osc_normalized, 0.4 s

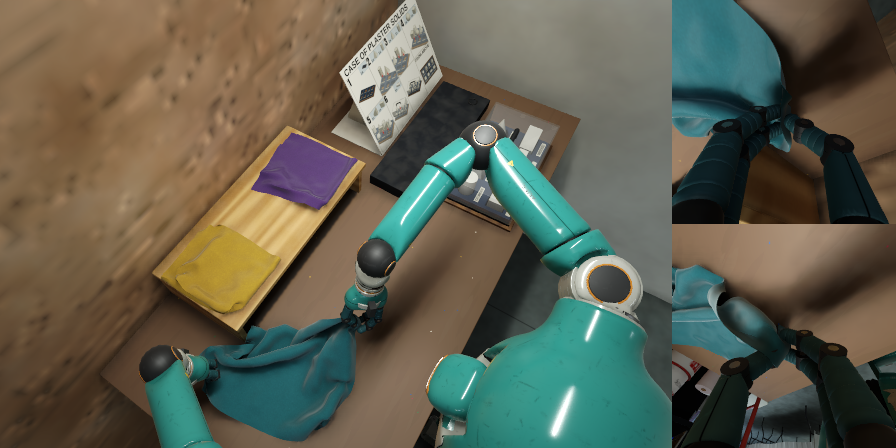R 384 -40 129, 0 26 -97, -70 -69 -18, 0, tips 0 -1 145, 12 4 147, -12 3 146. L 625 235 77, 7 -13 -99, 70 71 -5, 0, tips 0 8 146, 12 -8 146, -12 -7 148. Base. Camera 216 242 1121, 31 -41 -86, -83 -55 -4

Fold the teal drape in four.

[0.068, -0.224, 0.182, 0.021, -0.010, -0.089, 1.00, 0.000, 0.000, 0.000, 0.000, 0.000, 0.000, 0.000, 0.000, 0.000, -0.222, -0.029, 0.279, -0.013, -0.034, 0.016, 1.00, 0.000, 0.000, 0.000, 0.000, 0.000, 0.000, 0.000, 0.000, 0.000, 0.000, 0.000, 0.000]
